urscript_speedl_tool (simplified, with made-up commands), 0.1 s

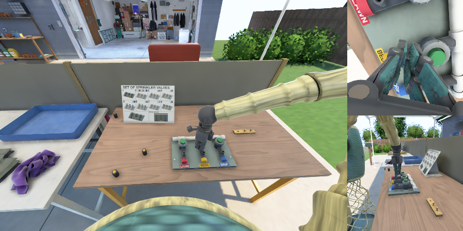R 151 562 384, 0 100 0, 51 0 86, 7. Base. Head 0 41. Camera 665, 0 65 76, 100 0 0

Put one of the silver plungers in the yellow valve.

speedl(in_tool([-0.019, 0.000, 0.006, 0.00, 0.00, 0.00]), a=5)
rq_move(239)
set_base([0.000, 0.000, 0.00])
set_head([0.00, 0.00])
